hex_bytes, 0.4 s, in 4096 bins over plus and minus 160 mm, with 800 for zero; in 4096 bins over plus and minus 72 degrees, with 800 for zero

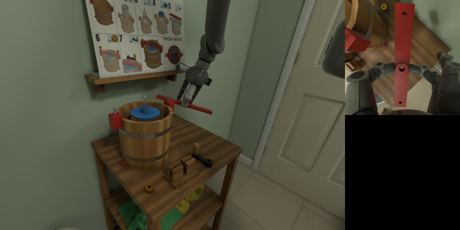R 67 281 724, -34 94 -4, 14 9 99, 30, tips 0 -29 158, 30 95 176, 0 25 160, -30 96 176. Base. Camera 438, 2 42 91, 100 -5 0

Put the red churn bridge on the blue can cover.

84F55746F93B7B25B8E55800800800800800800800800800800800800800800800
